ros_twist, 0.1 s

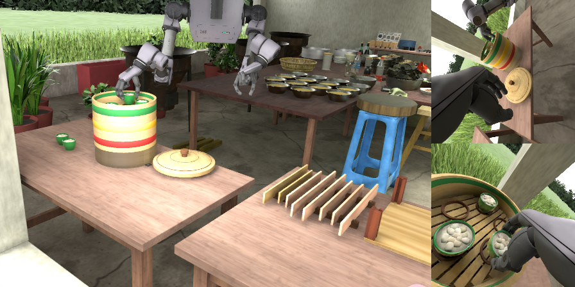R 484 -399 268, 0 0 -100, 50 -87 0, 53, tips 15 12 125, 23 79 126, 5 79 125, -12 42 56, -28 39 51. L 535 131 321, 35 0 -94, 0 100 0, 32, tips 15 -23 124, 23 -70 125, 5 -70 126, -11 -40 66, -27 -37 59. Base. Camera 2255 -88 711, -94 5 -35, 4 100 5

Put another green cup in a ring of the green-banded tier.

right_twist: {linear: {x: 0.000, y: 0.004, z: -0.003}, angular: {x: 0.00, y: 0.00, z: 0.00}}
right_gripper: {position: 0.038}
right_thumb: {thumb_x: 0.000, thumb_y: 0.000, thumb_z: 0.000}
right_index: {index_x: 0.000, index_y: 0.000, index_z: 0.000}
right_middle: {middle_x: 0.000, middle_y: 0.000, middle_z: 0.000}
right_ring: {ring_x: 0.000, ring_y: 0.000, ring_z: 0.000}
right_little: {little_x: 0.000, little_y: 0.000, little_z: 0.000}
left_twist: {linear: {x: 0.000, y: 0.000, z: 0.000}, angular: {x: 0.00, y: 0.00, z: 0.00}}
left_gripper: {position: 0.032}
left_thumb: {thumb_x: 0.000, thumb_y: 0.000, thumb_z: 0.000}
left_index: {index_x: 0.000, index_y: 0.000, index_z: 0.000}
left_middle: {middle_x: 0.000, middle_y: 0.000, middle_z: 0.000}
left_ring: {ring_x: 0.000, ring_y: 0.000, ring_z: 0.000}
left_little: {little_x: 0.000, little_y: 0.000, little_z: 0.000}
cmd_vel: {linear: {x: 0.000, y: 0.000}, angular: {z: 0.00}}
